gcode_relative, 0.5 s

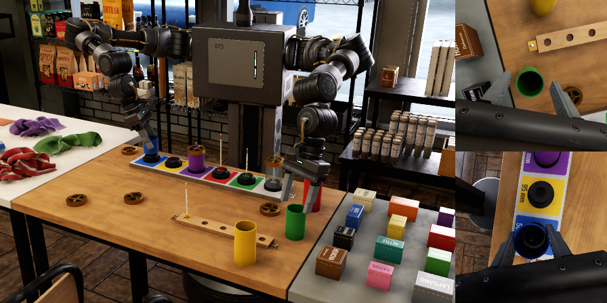R 441 -183 81, -11 41 -91, 97 26 0, 50. L 701 380 99, 23 -13 -97, -50 -86 0, 68. Base. Camera 1736 603 669, -86 -34 -38, -37 93 1

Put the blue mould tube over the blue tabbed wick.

T1 G91 G1 X-0.3 Y-0.1 Z-19.7 A0.0 B0.0 C0.0 S45.9
T2 G91 G1 X-0.1 Y0.7 Z-46.2 A0.3 B0.2 C0.3 S67.9
